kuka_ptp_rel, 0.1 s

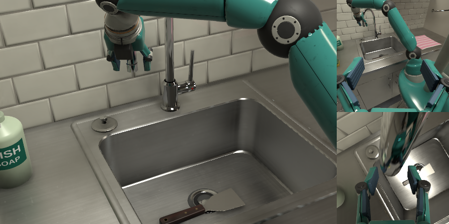R joints 44 19 59 -46 79 77, 300 -714 1138, -25 -48 -84, -89 47 0, 53. L joints -4 14 91 58 106 74, 357 61 1301, -44 -89 -13, -89 45 -2, 96. Torso joints 540. Camera 590 108 1574, -35 -77 -54, -91 42 -2

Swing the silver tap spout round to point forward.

R: PTP_REL {A1 0.87, A2 1.27, A3 -2.68, A4 0.80, A5 0.84, A6 -1.75}
R: GRIP(14.8)
L: PTP_REL {A1 -0.07, A2 0.04, A3 -0.04, A4 0.01, A5 -0.06, A6 0.05}
